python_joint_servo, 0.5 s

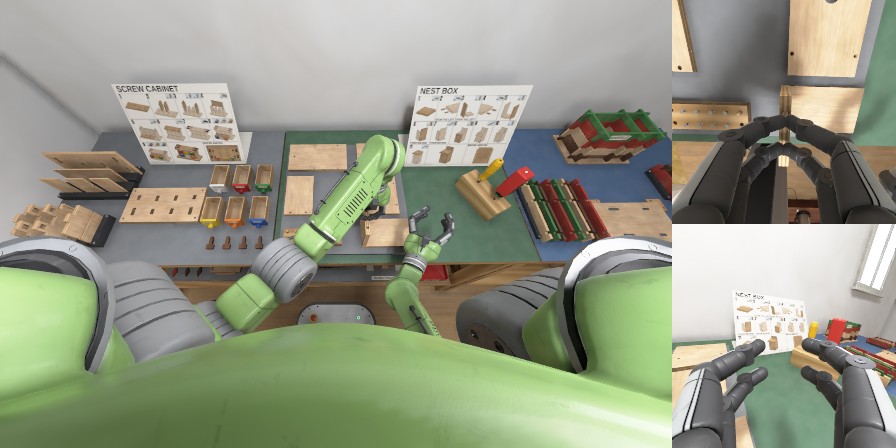R joints -19 -68 45 97 61 59 -5, 388 -292 199, 87 -50 0, -49 -85 17, 40, tips 18 -28 146, 18 28 146, -18 28 147, -18 -28 147. L joints -41 -6 75 39 128 138 -100, 422 -100 163, 0 0 -100, 1 -100 0, 0, tips 18 7 146, 18 -5 145, -18 -7 146, -18 6 147. Torso joints 804. Base. Head 0 65. Camera 90 0 788, 42 0 -91, 0 -100 0
right.servo_j([-0.324, -1.179, 0.779, 1.696, 1.060, 1.028, -0.083])
right.gripper.move(0.040)
right.move_thumb(0.018, -0.028, 0.146)
right.move_index(0.018, 0.028, 0.146)
right.move_middle(-0.018, 0.028, 0.147)
right.move_ring(-0.018, -0.028, 0.147)
left.servo_j([-0.714, -0.109, 1.309, 0.679, 2.233, 2.400, -1.752])
left.gripper.move(0.000)
left.move_thumb(0.018, 0.007, 0.146)
left.move_index(0.018, -0.005, 0.145)
left.move_middle(-0.018, -0.007, 0.146)
left.move_ring(-0.018, 0.006, 0.147)
torso.move(0.804)
base.move(0.000, 0.000, 0.000)
head.move(-0.001, 1.136)

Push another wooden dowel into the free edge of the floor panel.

right.servo_j([-0.312, -1.176, 0.781, 1.694, 1.064, 1.012, -0.081])
right.move_middle(-0.018, 0.028, 0.146)
right.move_ring(-0.018, -0.028, 0.146)
left.servo_j([-0.709, -0.102, 1.230, 0.705, 2.287, 2.330, -1.710])
left.move_thumb(0.018, 0.002, 0.144)
left.move_index(0.018, 0.002, 0.143)
left.move_middle(-0.018, 0.002, 0.142)
left.move_ring(-0.018, -0.003, 0.143)
